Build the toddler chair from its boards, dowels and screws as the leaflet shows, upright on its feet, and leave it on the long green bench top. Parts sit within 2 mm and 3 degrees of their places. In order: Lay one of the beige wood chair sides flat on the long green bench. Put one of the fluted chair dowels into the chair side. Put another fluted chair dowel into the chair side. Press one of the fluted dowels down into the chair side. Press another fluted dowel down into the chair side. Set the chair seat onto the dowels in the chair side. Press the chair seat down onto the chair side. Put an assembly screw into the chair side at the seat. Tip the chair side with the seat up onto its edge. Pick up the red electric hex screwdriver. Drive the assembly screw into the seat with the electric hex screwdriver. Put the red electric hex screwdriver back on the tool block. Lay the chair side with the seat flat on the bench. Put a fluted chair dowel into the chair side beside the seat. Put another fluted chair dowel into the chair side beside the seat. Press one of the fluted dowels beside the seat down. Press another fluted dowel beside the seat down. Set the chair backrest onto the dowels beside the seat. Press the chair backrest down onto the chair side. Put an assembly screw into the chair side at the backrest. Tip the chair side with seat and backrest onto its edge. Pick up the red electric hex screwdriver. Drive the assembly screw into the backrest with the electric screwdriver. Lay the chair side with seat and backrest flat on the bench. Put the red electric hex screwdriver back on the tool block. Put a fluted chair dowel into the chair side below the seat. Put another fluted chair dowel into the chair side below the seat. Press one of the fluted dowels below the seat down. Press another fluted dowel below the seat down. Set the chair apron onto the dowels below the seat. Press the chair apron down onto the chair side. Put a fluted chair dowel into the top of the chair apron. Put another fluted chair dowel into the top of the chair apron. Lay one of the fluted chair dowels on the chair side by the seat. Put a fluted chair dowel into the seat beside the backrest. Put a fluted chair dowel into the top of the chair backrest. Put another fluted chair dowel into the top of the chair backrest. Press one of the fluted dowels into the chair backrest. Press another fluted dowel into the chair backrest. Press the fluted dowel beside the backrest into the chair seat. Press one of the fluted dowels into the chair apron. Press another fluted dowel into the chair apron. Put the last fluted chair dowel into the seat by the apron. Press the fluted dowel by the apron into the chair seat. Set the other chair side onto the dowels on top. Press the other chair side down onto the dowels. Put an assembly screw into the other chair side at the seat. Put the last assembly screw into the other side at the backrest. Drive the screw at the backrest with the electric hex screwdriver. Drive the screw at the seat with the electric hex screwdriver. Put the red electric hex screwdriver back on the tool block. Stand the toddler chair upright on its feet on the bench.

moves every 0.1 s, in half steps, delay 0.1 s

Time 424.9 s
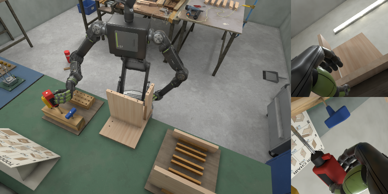C551 R380688392433477429570515430037t513516625i520569625m503568625r487563621l473566609e373712512 L514745434446500416500600500042t515482624i521425625m504425625r487424621l472422610e581708475

R502526505517504483500t504522496i500491498
R501528503517504483500
R501526503517502483500
R500526504518502481500m501495498r501499500
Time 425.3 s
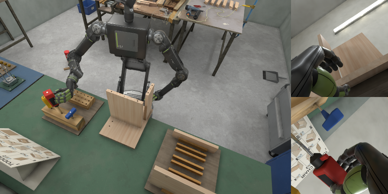C551 R381689393430489429569514429038t510517624i520570626m503569626r487566621l473566609e370709510 L514745434446500416500600500042t515482624i521425625m504425625r487424621l472422610e581708475

R499526504520504482500
R499528502520504482500
R499526502520504482500t508521496r500499500
R499524502520504482500
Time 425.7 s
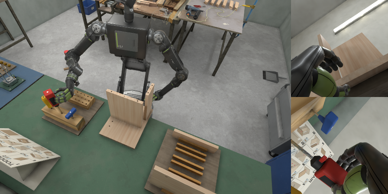C551 R381690394428503430569514429038t507516624i520570626m503569625r488568621l473566609e368705508 L514745434446500416500600500042t515482624i521425625m504425625r487424621l472422610e581708475

R497524501520504482500
hold
hold
hold
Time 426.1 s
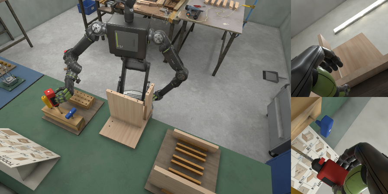C551 R382691394428516432569514429038t507516624i520570626m503569625r487568621l473566609e367703505 L514745434446500416500600500042t515482624i521425625m504425625r487424621l472422610e581708475

hold
hold
hold
hold
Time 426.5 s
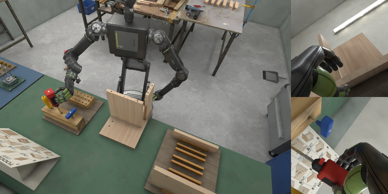C551 R382691394428516432569513429038t507517624i520570626m503569625r487568621l473566609e367703505 L514745434446500416500600500042t515482624i521425625m504425625r487424621l472422610e581708475

hold
R496516500
R496508500
R496500499506500496500
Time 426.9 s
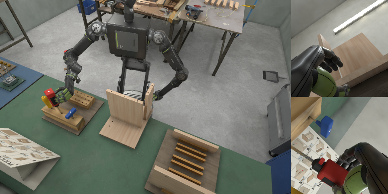C551 R382690394428516432569514429038t507517624i520570626m503569625r487568621l473566609e367703505 L514745434446500416500600500042t515482624i521425625m504425625r487424621l472422610e581708475

R496496499
R498496499t506521497
hold
hold
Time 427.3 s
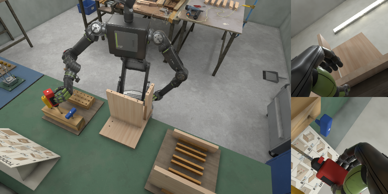C551 R381690394428519433570514430038t510517624i520570626m504569625r487567621l473566609e366701504 L514745434446500416500600500042t515482624i521425625m504425625r487424621l472422610e581708475

Rt502521496i500488497r500498500
hold
hold
hold
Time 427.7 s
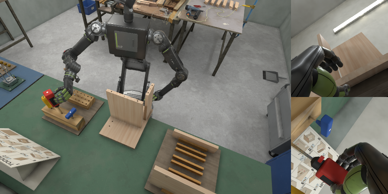C551 R381690394428519433570515430038t511517624i521571626m504569625r487567622l473566609e366701504 L514745434446500416500600500042t515482624i521425625m504425625r487424621l472422610e581708475

Rt501520496r501497499
hold
R501494503
R501490503t500520496r500498500
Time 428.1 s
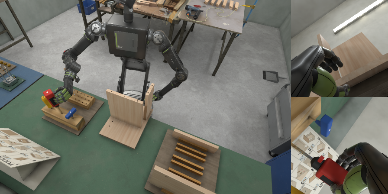C551 R381690394428519433570514430038t510517624i521571626m504569625r488567622l473566609e366701504 L514745434446500416500600500042t515482624i521425625m504425625r487424621l472422610e581708475

R501484503
R500482500
R500484500
R499490502t499520496r500496499
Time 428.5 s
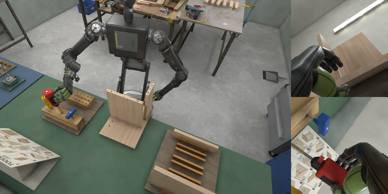C551 R381688394428519433570514430038t510517624i521570626m504569625r488567622l473566609e366701503 L514745434446500416500600500042t515482624i521425625m504425625r487424621l472422610e581708475

R501494503
hold
hold
R502498501496500505500
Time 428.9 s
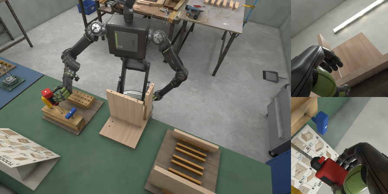C551 R381687394428519433570514430038t508517624i521570625m504569625r487567622l473566609e366700503 L514745434446500416500600500042t515482624i521425625m504425625r487424621l472422610e581708475

R502498501493500508500
R502500501491500507500
R502500501491500505500
R502498501494500504500
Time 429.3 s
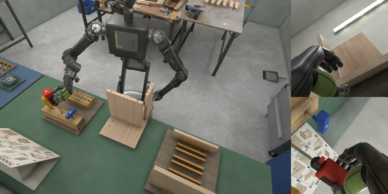C551 R381687393428514432569514429038t508517624i521570625m504569625r487567622l473566609e366702504 L514745434446500416500600500042t515482624i521425625m504425625r487424621l472422610e581708475

hold
hold
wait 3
R499498504
Rt499520496i499490498r501495498
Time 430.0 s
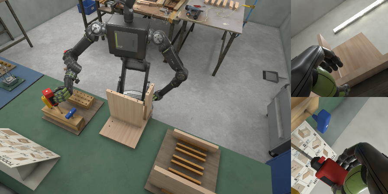C551 R381687393428511432569513429038t508517624i521570625m504569625r487567622l473566609e367703504 L514745434446500416500600500042t515482624i521425625m504425625r487424621l472422610e581708475

R499496502
hold
hold
Rm501494499r501496499
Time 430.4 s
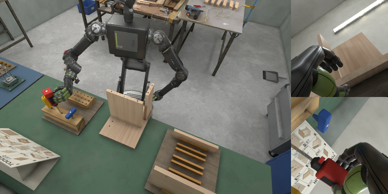C551 R381687393428511432569513429038t508517624i521570626m504569625r488567622l473566609e367703504 L514745434446500416500600500042t515482624i521425625m504425625r487424621l472422610e581708475

R504496501
R506496502
R506498502
R503504503
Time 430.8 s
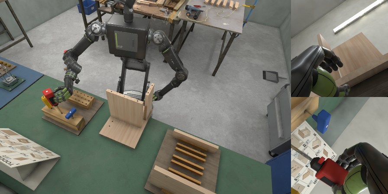C551 R382687393428511432569513429038t507517624i521570626m505569626r488568622l473566609e367703504 L514745434446500416500600500042t515482624i521425625m504425625r487424621l472422610e581708475

R501510503
R501512503
R501512503
R501512503
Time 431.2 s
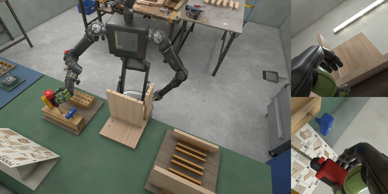C551 R382690393428511432569513429038t507517624i521570626m505569626r488568622l473566609e368704505 L514745434446500416500600500042t515482624i521425625m504425625r487424621l472422610e581708475

R499516502
R499516502
Rt504520497m500494498
hold
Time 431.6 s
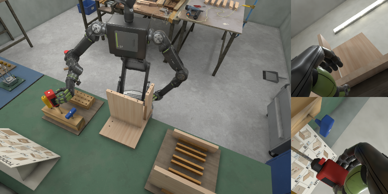C551 R383691393428509431569512429038t505517624i520570626m505569626r488568622l473566609e369705506 L514745434446500416500600500042t515482624i521425625m504425625r487424621l472422610e581708475

hold
hold
hold
Rt505520497m500494498
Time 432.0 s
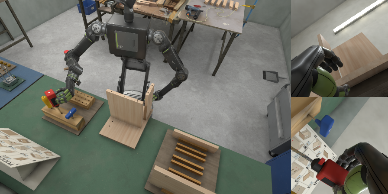C551 R382691393428509431569512429038t505517624i520570626m504569625r488568622l473566609e369705506 L514745434446500416500600500042t515482624i521425625m504425625r487424621l472422610e581708475

hold
hold
hold
Rt506521497
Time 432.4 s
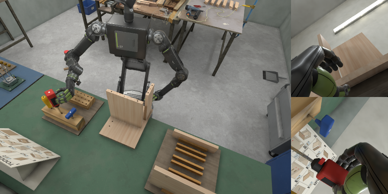C551 R382691393428509431569512429038t506517624i520570626m504569625r488568622l473566609e369705506 L514745434446500416500600500042t515482624i521425625m504425625r487424621l472422610e581708475

hold
hold
hold
hold
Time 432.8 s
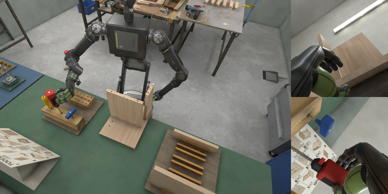C551 R382690393428509431569512429038t506517624i520570626m504569625r488568622l473566609e369705506 L514745434446500416500600500042t515482624i521425625m504425625r487424621l472422610e581708475

hold
hold
hold
Rt507521497
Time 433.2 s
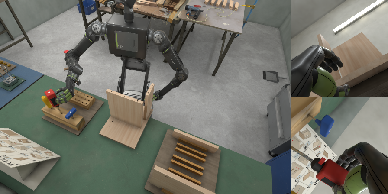C551 R382690393428509432569513429038t506517624i520570626m504569625r488568622l473566609e369705506 L514745434446500416500600500042t515482624i521425625m504425625r487424621l472422610e581708475

hold
hold
hold
hold
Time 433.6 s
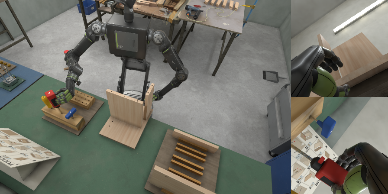C551 R382693393428511432569514429038t509516624i521570626m504569625r489567622l473566609e369705506 L514745434446500416500600500042t515482624i521425625m504425625r487424621l472422610e581708475

hold
R501488503
R501482503t502521496r499497499
R501478503
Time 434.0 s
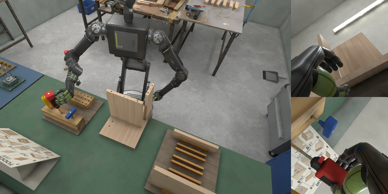C551 R382692393427511432569514429038t510516624i521570626m504569625r489567622l473566609e368705506 L514745434446500416500600500042t515482624i521425625m504425625r487424621l472422610e581708475

R501480503
hold
R504494501
hold
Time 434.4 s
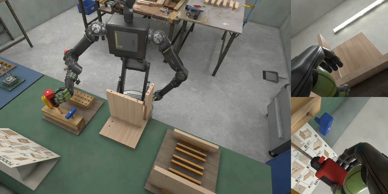C551 R382689393428511432569513429038t509517624i521570626m504569625r488567622l473566609e368704505 L514745434446500416500600500042t515482624i521425625m504425625r487424621l472422610e581708475

Rt501521496r501496499
hold
hold
R499496504
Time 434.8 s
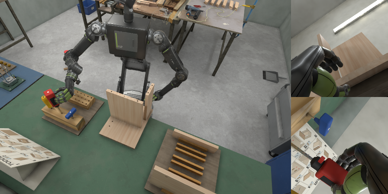C551 R382689393428511432569513429038t509517624i521570626m504569625r488567622l473566609e368704505 L514745434446500416500600500042t515482624i521425625m504425625r487424621l472422610e581708475

R496496505
R496496505
hold
Rt500521496
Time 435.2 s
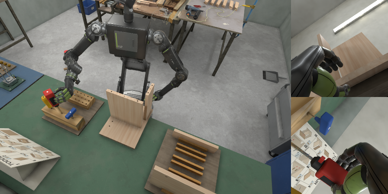C551 R381689393428511432569513429038t509517624i521570626m504569625r488567622l473566609e367704505 L514745434446500416500600500042t515482624i521425625m504425625r487424621l472422610e581708475

hold
hold
R501498503
R499500502
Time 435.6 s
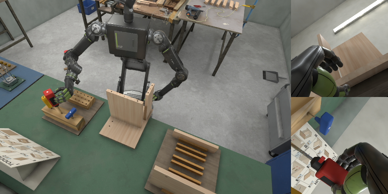C551 R381689393428511432569513429038t509517624i521570626m504569625r488567622l473566609e367704505 L514745434446500416500600500042t515482624i521425625m504425625r487424621l472422610e581708475

R499504502
R501508503
R501508503
R501506503
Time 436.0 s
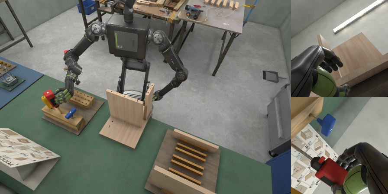C551 R381691393428511432569513429038t509517624i521570626m504569625r488567622l473566609e368704506 L514745434446500416500600500042t515482624i521425625m504425625r487424621l472422610e581708475

R499502502
R501500503t499521496m500494498
hold
hold
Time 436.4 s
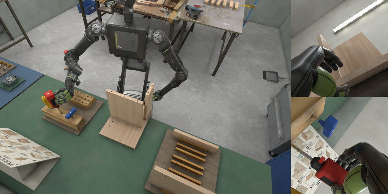C551 R381692393428511432569513429038t508517624i521570626m504569625r488567622l473566609e368705506 L514745434446500416500600500042t515482624i521425625m504425625r487424621l472422610e581708475

R499502502
R499510502
R501514503
R501514503
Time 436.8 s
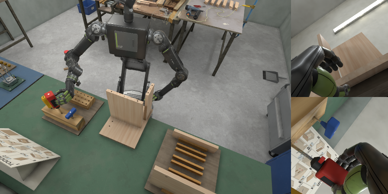C551 R381694393428511432569513429038t508517624i521570626m504569625r488567622l473566609e368705507 L514745434446500416500600500042t515482624i521425625m504425625r487424621l472422610e581708475

R501520503
R501528503
R501530503
R499528502
